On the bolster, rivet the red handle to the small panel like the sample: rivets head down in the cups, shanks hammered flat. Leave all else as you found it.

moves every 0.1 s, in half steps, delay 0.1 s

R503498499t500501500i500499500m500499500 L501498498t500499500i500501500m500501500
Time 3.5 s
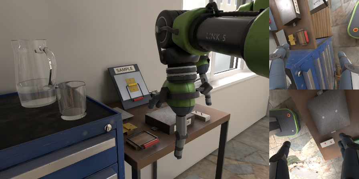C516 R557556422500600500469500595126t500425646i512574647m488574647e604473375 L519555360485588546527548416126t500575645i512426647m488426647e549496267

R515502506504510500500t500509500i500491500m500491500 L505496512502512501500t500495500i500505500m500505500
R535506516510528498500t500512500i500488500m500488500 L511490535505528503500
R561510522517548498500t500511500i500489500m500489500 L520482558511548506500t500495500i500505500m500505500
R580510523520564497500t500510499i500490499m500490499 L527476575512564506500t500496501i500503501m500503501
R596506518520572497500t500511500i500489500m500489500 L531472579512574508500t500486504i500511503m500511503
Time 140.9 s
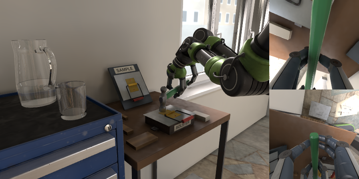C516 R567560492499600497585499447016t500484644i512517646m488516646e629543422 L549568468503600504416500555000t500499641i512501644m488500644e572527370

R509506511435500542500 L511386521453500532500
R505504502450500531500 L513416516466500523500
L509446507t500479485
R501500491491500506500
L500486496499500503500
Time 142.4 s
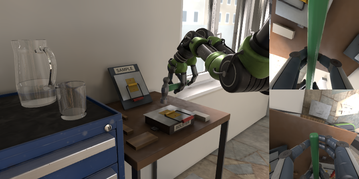C516 R567561492500600500585500448016t500484644i512517646m488516646e629543422 L550565468503600504417500555000t500499641i512502644m488500644e573525373

L502518499507498495500t500484489i500515491m500514492
L501512497504500498500t500494497i500505498m500505498
L500506496t500501500i500499500m500499500
R502502495498500501500 Lt500502500i500498500m500498500
R503502497496500502500 L500496496t500503499i500498499m500497499
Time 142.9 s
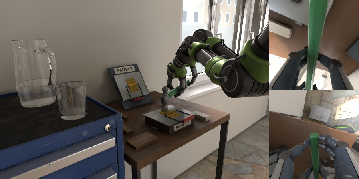C516 R567561492503600504585499447016t500484644i512517645m488516646e629543420 L550569469506599509417500555000t500501642i512500645m488498645e572528369

R501500497493500505500 L500494496t500504500i500497499m500497499
R502500499493500505500 L500492496498500501500t500515503i500483501m500487501
R501498497493500505500 L503490497t500519504i500475501m500483502
R501498497493500505500 L503488497t500518504i500476502
L504490494498500501500t500511502i500489501m500491501
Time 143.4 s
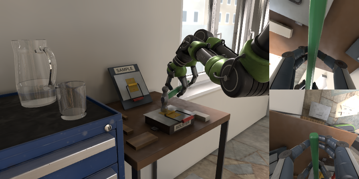C516 R567562492500600499585499447016t500484644i512517645m488516646e629543421 L550568469506599509417500555013t500515644i512483645m488485646e572527370

L504486494496500502500t500505501i500499501
L504480494
L505474496495500504500
L507472495495500504500
L507472495495500504500t500496500i500504500m500504500
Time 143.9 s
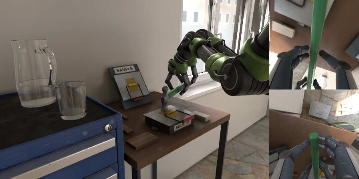C516 R567562492499600498585499447016t500484644i512517645m488516646e629543421 L551564468504600506417500555026t500522645i512478647m488479646e572527371

L505480496i500505500
Lt500495500i500505500m500504500
Lt500501500i500505500m500504500
Lt500499500i500501500m500499500
Lt500490497i500506498m500506498
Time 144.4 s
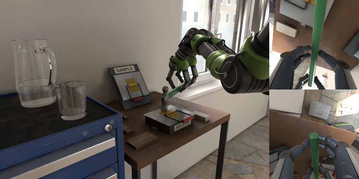C516 R567561492499600498585499447016t500484644i512517645m488516646e629543421 L551561468503600504417500555019t500520646i512484647m488484646e573526372

R501498497 Lt500478490i500514494m500515494
Lt500469483i500523489m500523489
hold
Lt500471484i500524489m500523489
hold
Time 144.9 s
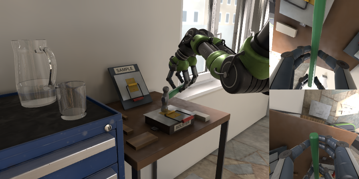C516 R567561492499600498585500447016t500484644i512517645m488516646e629543421 L551562468503600504417500555014t500516644i512485646m488485646e573526372

hold
Rt500513495i500487495m500487495
Rt500500499i500499500m500499500
Rt500498500i500501500m500501500
Rt500498500i500502500m500503500
Rt500497500i500503500m500504500
Rt500492501i500508500m500509500
Rt500489501i500511501m500510500
Rt500491501i500508501
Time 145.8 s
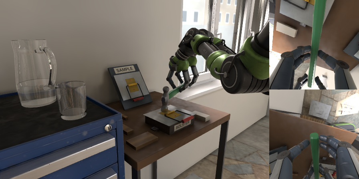C516 R567561492499600497585499447029t500477644i512523646m488523647e629543421 L551561468503600504417500555014t500516644i512485646m488485646e573526372

Rm500504500
Ri500501500
R501496497
R501492497
R506478504504494500500
R517458515511486500500
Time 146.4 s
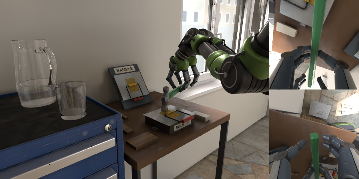C516 R567561492499600497585499447042t500470645i512529647m488529647e629543422 L551561468503600504417500555014t500516644i512485646m488485646e573526372

R536448524523470497500 L501496497
R556452527538454493500
R567468516552440485500
R567484494560434478500
R555496471563432468500
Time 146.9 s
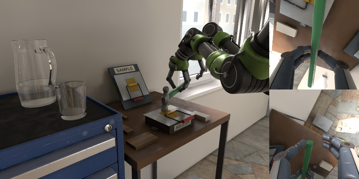C516 R577553498501598522597504475042t500470645i512529647m488529647e631543420 L551561468503600504417500555014t500516644i512485646m488485646e573526372

R543504448561434460500
R532506431559434454500
R528504420557436449500 L499498498
R522498417556436447500
R517492420556438447500 Lt500472486m500524489
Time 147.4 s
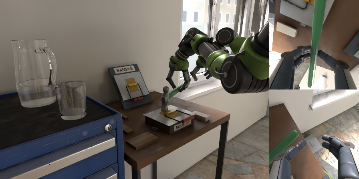C516 R585553486508577564595474520042t500470645i512529647m488529647e648542398 L551561468503600504417500555014t500516644i512485646m488485646e573526372

R510488425556438447500
R500482431557438449500
R489480435558436452500
R475478439558434457500
R460482439560432461500
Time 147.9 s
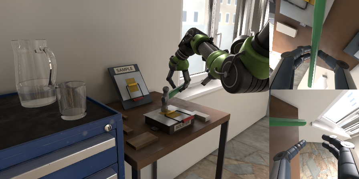C516 R586549472494542591562430536042t500470645i512529647m488529647e674534392 L551561468503600504417500555014t500516644i512485646m488485646e573526372

R445488434558430463500
R431500427560428467500
R418514417558426468500
R407532410553426472500
R399550407547428472500
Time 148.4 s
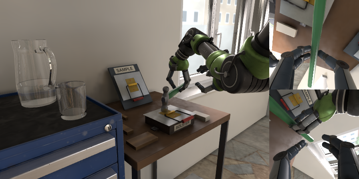C516 R571548457451508587523405522042t500470645i512529647m488529647e688528408 L551561468503600504417500555014t500516644i512485646m488485646e573526372

R396564415540434475500
R395570428531444476500
R403562453523456482500
R418546479514472488500
R443526497506484493500
